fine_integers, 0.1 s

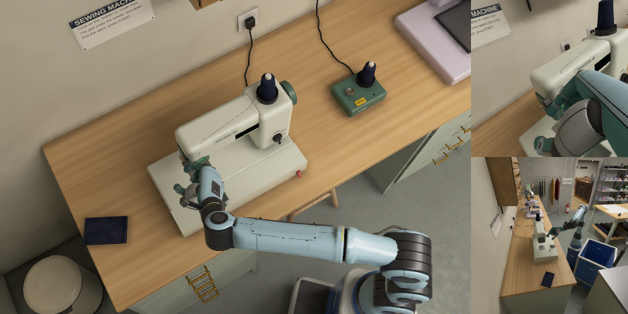R 348 694 1167, 13 74 -66, 98 -18 0, 23, tips 18 27 148, 17 84 149, 7 52 88, -12 48 79, -25 46 71. Camera -78 388 2432, 38 13 -92, 26 -97 -3
34800,69372,116709,-18864,-15760,-8598,2282,1788,2711,14761,1729,8388,14904,747,5158,8816,-1173,4766,7871,-2499,4608,7102

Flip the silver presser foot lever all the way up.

34282,68782,116292,-18821,-15793,-8634,2314,1771,2709,14760,1825,8449,14944,735,5167,8905,-1180,4775,7908,-2467,4608,7110
